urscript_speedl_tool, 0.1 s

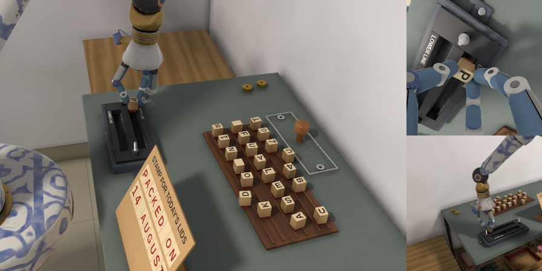R -133 636 980, -12 99 -4, 95 13 29, 15, tips 0 -30 147, 7 4 147, -8 3 147. Base. Camera 1499, 2 61 80, 100 -3 0

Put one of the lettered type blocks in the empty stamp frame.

speedl(in_tool([0.005, 0.000, 0.029, 0.00, 0.00, 0.00]), a=5)
rq_move(255)
set_thumb([0.000, 0.000, 0.000])
set_index([0.000, 0.000, 0.000])
set_middle([0.000, 0.000, 0.000])
set_base([0.000, 0.000, 0.00])
